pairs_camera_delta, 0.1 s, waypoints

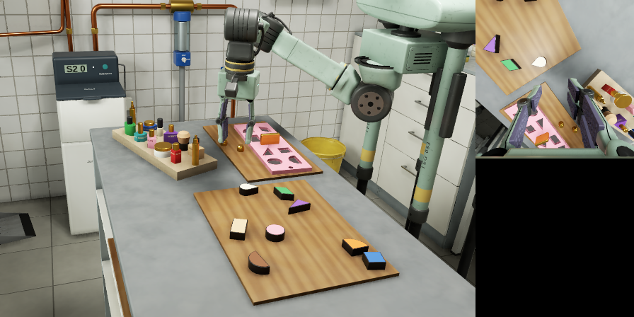R -4 -56 1120, -5 91 42, -97 -14 18, 47. Base. Camera 545, 5 -91 -41

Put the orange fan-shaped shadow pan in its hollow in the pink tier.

position x=+25 y=+10 z=-20 rotation rx=-0.8 ry=+8.1 rz=+3.6 | base forward=+0 left=+0 turn_left=+0.0
